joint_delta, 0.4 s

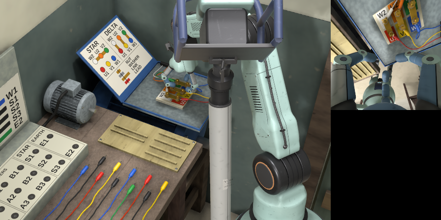R joints -8 17 95 -2 57 116, 479 70 121, 1 0 -100, -29 -96 -1, 46, tips 0 -31 133, 27 16 132, -27 15 132. Torso joints 166. Base. Camera -847 685 1344, 68 -28 -67, -37 -93 2

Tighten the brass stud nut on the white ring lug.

R509395620502490491501t500500500i500500500m500500500
